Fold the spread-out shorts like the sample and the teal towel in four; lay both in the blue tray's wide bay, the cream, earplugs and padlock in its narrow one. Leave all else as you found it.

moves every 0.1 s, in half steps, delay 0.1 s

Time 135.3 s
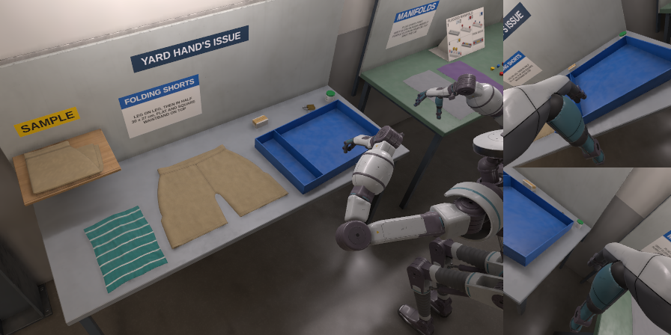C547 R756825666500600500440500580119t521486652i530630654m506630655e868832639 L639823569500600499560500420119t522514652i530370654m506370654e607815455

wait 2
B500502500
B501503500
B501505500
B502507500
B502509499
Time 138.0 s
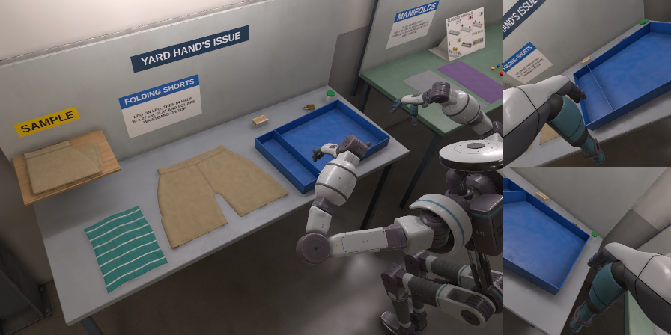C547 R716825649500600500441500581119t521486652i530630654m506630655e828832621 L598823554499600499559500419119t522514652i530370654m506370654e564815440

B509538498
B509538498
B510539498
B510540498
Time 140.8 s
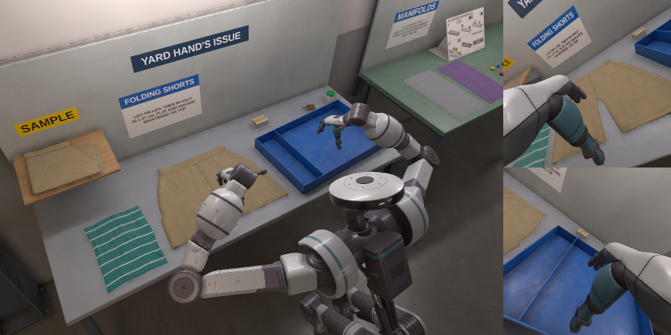C547 R608825606500600500445500583119t521486652i530630654m506630655e719832574 L486823516500600499556500417119t522514652i530370654m506370654e448815403

B510540499
B510539498
B510539498
B509538498
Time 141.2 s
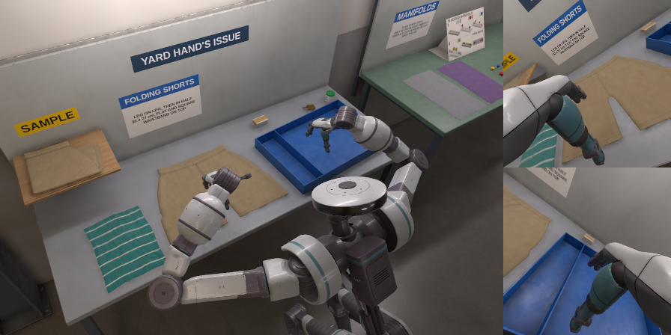C547 R593825601500600500445500583119t521486652i530630654m506630655e704832568 L471823511500600499556500417119t522514652i530370654m506370654e432815398

B509537499
B509536498
B509535498
B509533498
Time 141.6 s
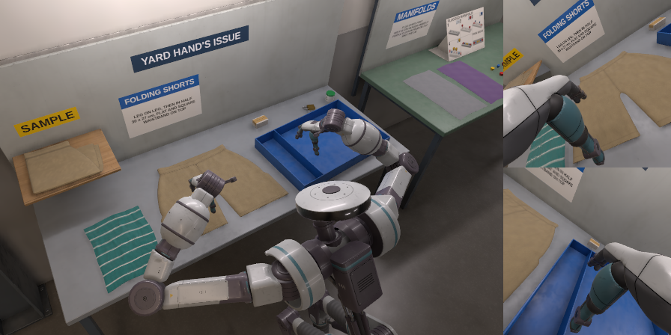C547 R579825596500600500445500584119t521486652i530630654m506630655e690832562 L457823506500600499555500417119t522514652i530370654m506370654e418815394

B508532499
B508531499
B507530499
B507528499
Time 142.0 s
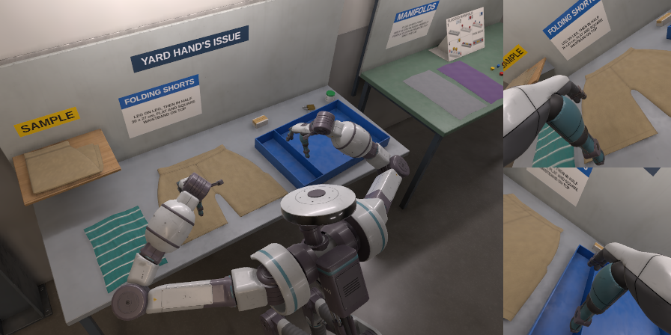C547 R567825592500600500446500584119t521486652i530630654m506630655e678832558 L444823503500600499555500416119t522514652i530370654m506370654e405815390

B507527499
B507526499
B506525498
B506523499
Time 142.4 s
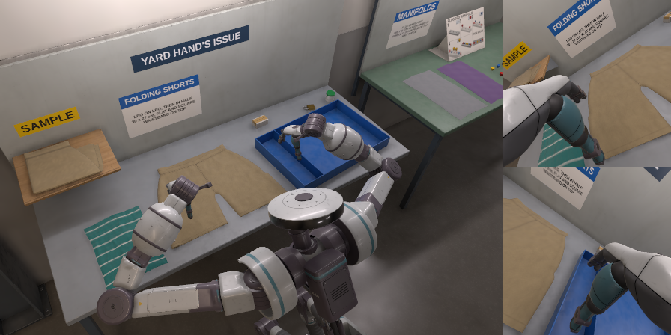C547 R557825588500600500446500584119t521486652i530630654m506630655e667832554 L434823499500600499555500416119t522514652i530370654m506370654e394815387

B505521499
B505520499
B504519499
B504517499
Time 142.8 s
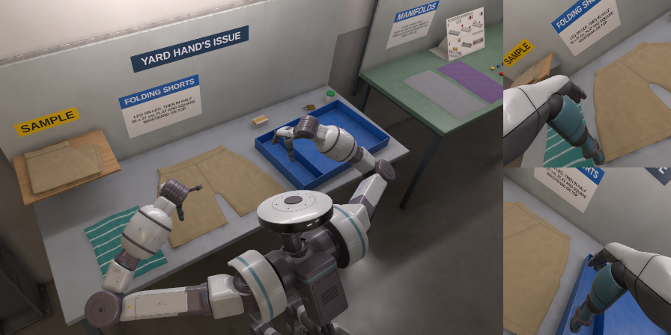C547 R549825585500600500446500584119t521486652i530630654m506630655e659832551 L426823497500600499554500416119t522514652i530370654m506370654e385815385

B504515500
B504513499
B503512499
B503510499
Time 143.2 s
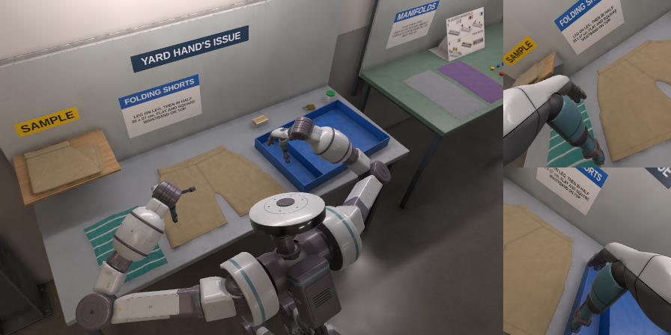C547 R543825583500600500446500584119t521486652i530630654m506630655e653832548 L419823495500600499554500416119t522514652i530370654m506370654e379815383

B502509500
B502507500
B501506500
hold
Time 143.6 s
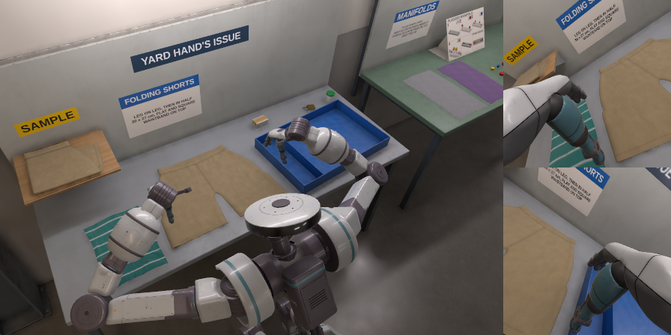C547 R540825582500600500446500584119t521486652i530630654m506630655e650832547 L416823494500600499554500416119t522514652i530370654m506370654e376815382

B500502500
hold
hold
hold
R500498500 L500498500
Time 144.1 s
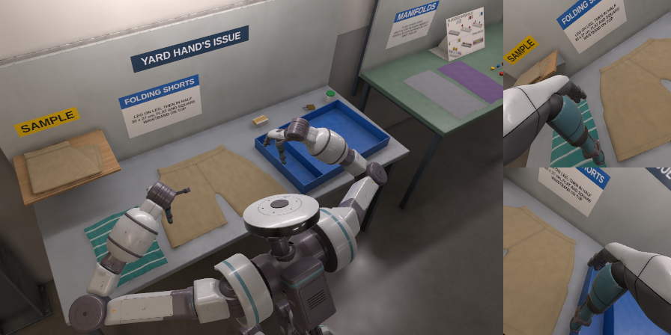C547 R539825581500600500446500584119t521486652i530630654m506630655e649832547 L415823494500600499554500416119t522514652i530370654m506370654e375815382

R500490500e504484499 L500490500e501506507
R500474500e507466496 L501474499e504508516
R501456499e509448495 L501458499e506498519
R500446497501500501500e506440495 L501446499e506486519
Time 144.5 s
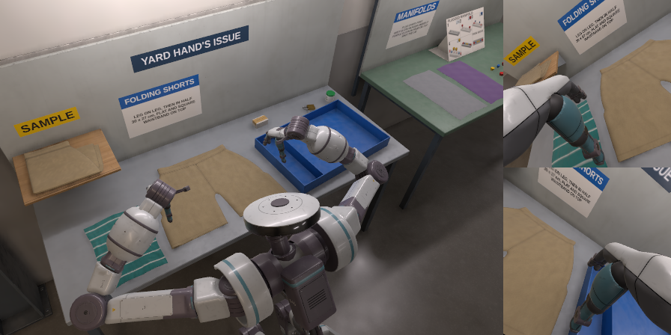C547 R539822582500600500447500585119t521486652i530630654m506630655e650829546 L415820494500600499554500416119t522514652i530370654m506370654e375816383

R500440497e503438497 L500440500e505480523
R500442500e500444500 L500442500501500501500e506478521
R499450501e497452500 L499450501e505478517
R499456501e499456499 L500458500e505476512
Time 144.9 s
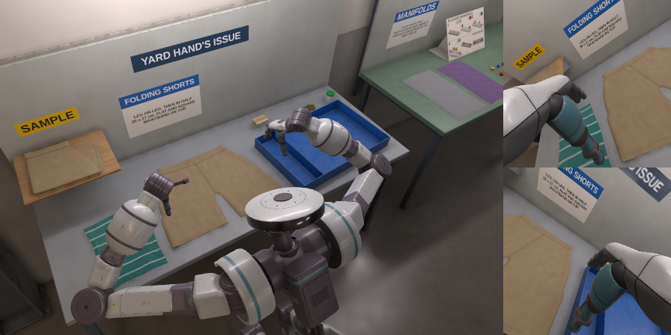C547 R539810581500600501447499585119t521486652i530630654m506630655e650817546 L415808494499600500554501416119t522514652i530370654m506370654e376812387

R500458500e500456497 L500458500e505474512
R500460500e502458496 L500460500e505474509
R500458500e502454496 L500458500e505474512
R500460500e502456496 L500462500e507476510
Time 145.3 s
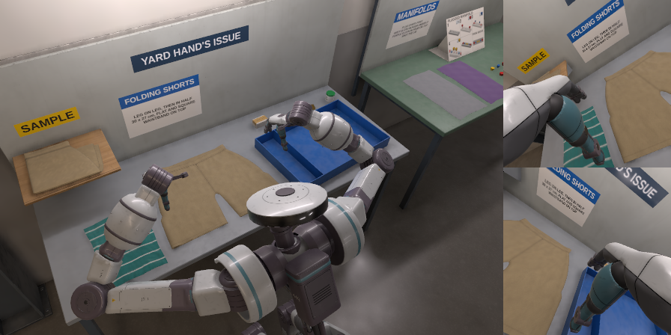C547 R539802581500600501447499585119t521486652i530630654m506630655e650809546 L415800494499600500554501416119t522514652i530370654m506370654e377807390

R500464500e503456494 L499464501e507478510
R499474501e505460493 L499472501499500499500e508482506
R499488501499500499500e507470493 Le508494506
R500500500e504486496 L501500501
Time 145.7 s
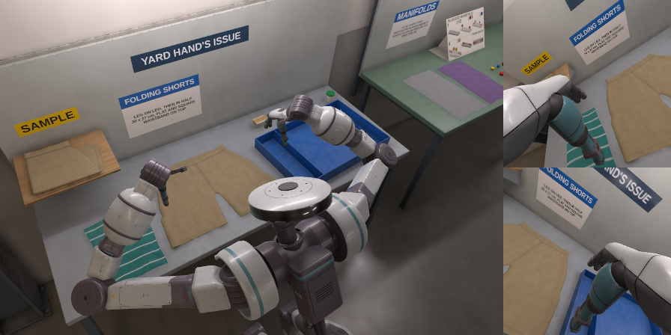C547 R539795581500600501447499585119t521486652i530630654m506630655e651800545 L415793494500600500554500416119t522514652i530370654m506370654e378803391

hold
hold
hold
hold
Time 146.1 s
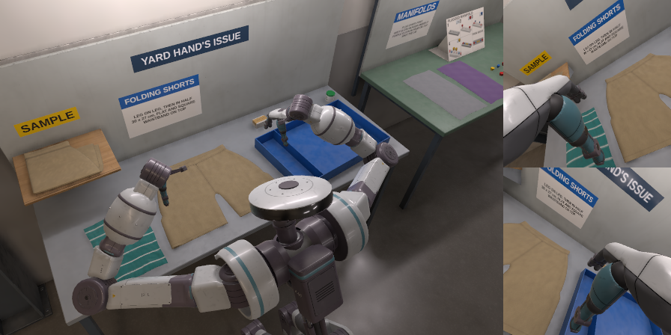C547 R539796582501600500447500585119t521486652i530630654m506630655e651798544 L415794494500600499554500416119t522514652i530370654m506370654e379803392

B502500500
B512500499
B528500497
B544500495
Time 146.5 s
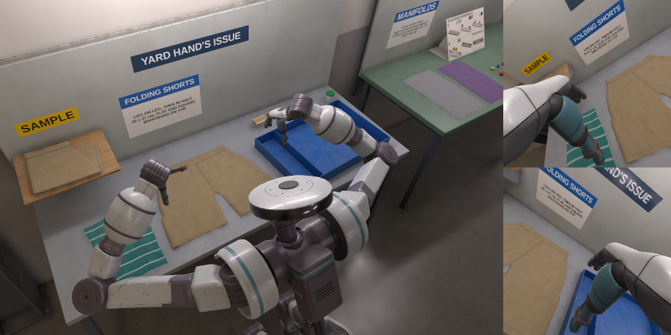C547 R539795582500600501447500585119t521486652i530630654m506630655e651798545 L415793495499600500554500416119t522514652i530370654m506370654e378803393

B551500494
B549500494
L499500501 B538500496
B520500498
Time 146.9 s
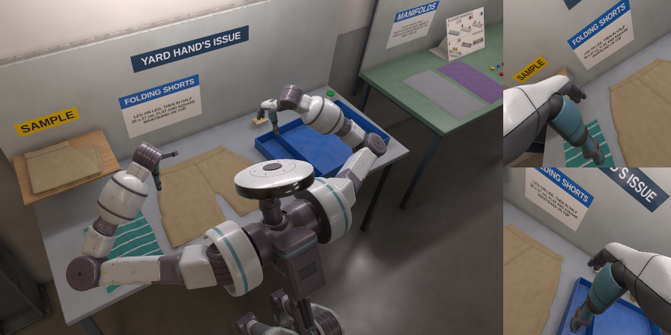C547 R530797601501600500448501585119t521486652i530630654m506630655e643798559 L404795516500600499552499415119t522514652i530370654m506370654e368803411

L508490485501500501500
hold
hold
hold
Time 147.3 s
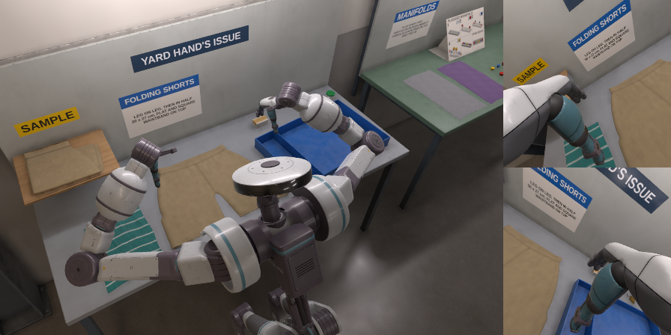C547 R530795602500600500448500586119t521486652i530630654m506630655e641798563 L404793516499600500552500415119t522514652i530370654m506370654e366803416

hold
hold
hold
hold
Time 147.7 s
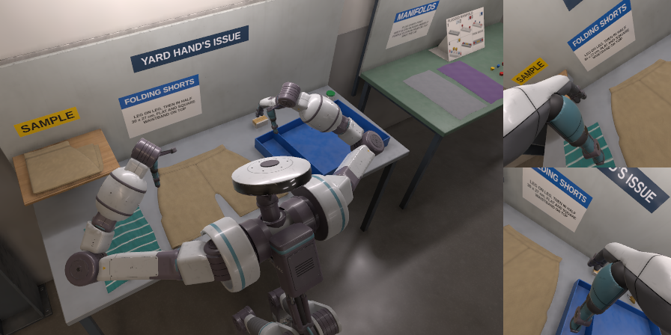C547 R529796603501600500448500586119t521486652i530630654m506630655e641798563 L404794517500600499552500415119t522514652i530370654m506370654e366803416

hold
hold
R491504505500504500500t500502501i500498501m500498500 L518502508500506500500t500498501i500502501m500502500e497488503
R483504508500508500500t500506502i500496501 L538504511500510500500t500494501i500504501e496474504
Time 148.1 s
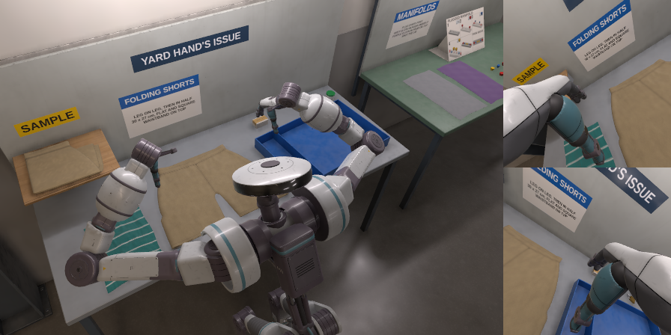C547 R529795602500600500448500586119t521486652i530630654m506630655e641798563 L404793517500600499552500415119t522514652i530370654m506370654e366803416

R477506510500512500500t500501500i500499500m500499500 L552504515500514500500t500499500i500501500m500501500e494468508
R475506512500512500500t500502500i500498500m500496500 L553504516500516500500t500498500i500502500m500504500e495470513
R474510513500514500500t500503500i500497500m500495500 L557508518500518500500t500498500i500503500m500505500e499486525
R473508514500514500500t500506501i500495500m500495500 L560506518501518499500t500495501i500505501m500505500
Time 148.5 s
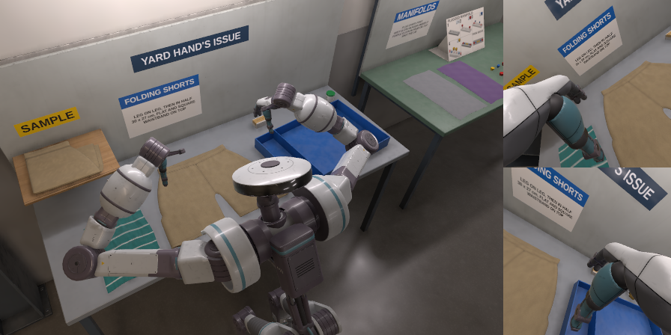C547 R525797604500600500455500589117t521489652i530626654m506627654e636800566 L414794520499600499543500410116t522510653i530374654m506373654e365798418

R471512513500514500500i500496500m500495500 L564510520500520497500t500495501i500504500m500505500
R471514513500516500500i500496500m500495500 L567512520500520497500t500491502i500505501m500502500
R470514514501516499500i500497500m500495500 L570514520500522500500t500499500i500500499
R468516516501518499500t500502500i500496500m500495500e465500518 L571514521500522500500t500497500i500502500m500503500
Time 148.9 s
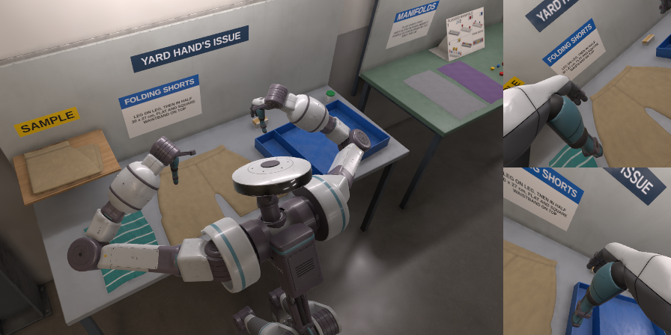C547 R519799607500600499465501594105t521495653i530620654m506620654e628802570 L427796524500600499531499405103t522503654i530380655m506378654e366799426

R465516516500518500500t500502501i500496501m500498500e465496518 L575516523500522500500i500503500m500505500
R465518516500518500500t500511501i500489501m500495500e470490517 L575518523501524499500t499497499i500505500m500505500
R465520516501518501500t500499499i500497500m500497500e471484516 L578520523501526499500t499497500i500505500m500505500
R467524517503520500500t500501498i500498499m500495500e475476515 L578522523500526497500t500497500i500504500m500505500
